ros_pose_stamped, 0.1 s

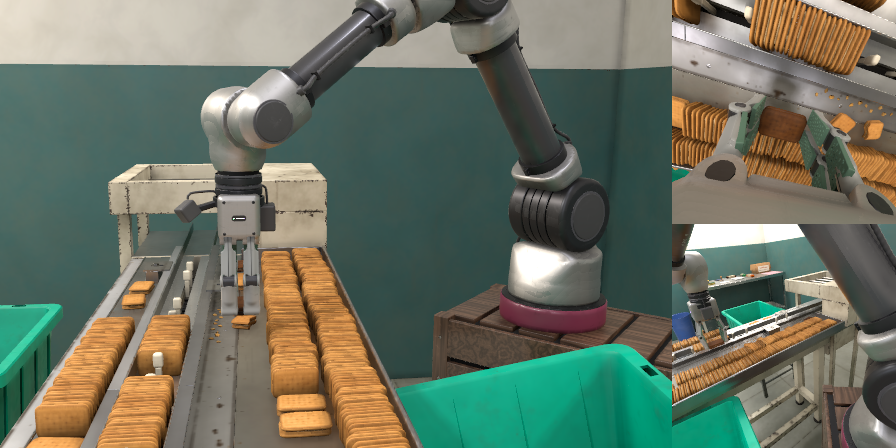R 762 -345 87, 0 -1 -100, -70 -71 0, 57. Camera 1402 318 366, -78 -60 -19, -61 79 0
pose: {position: {x: 0.7624, y: -0.3447, z: 0.0871}, orientation: {x: 0.925, y: -0.381, z: 0.001, w: 0.003}}
gripper: {position: 0.0566}

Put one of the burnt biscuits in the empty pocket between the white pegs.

pose: {position: {x: 0.7479, y: -0.3911, z: 0.1119}, orientation: {x: 0.924, y: -0.381, z: 0.001, w: 0.003}}
gripper: {position: 0.0527}
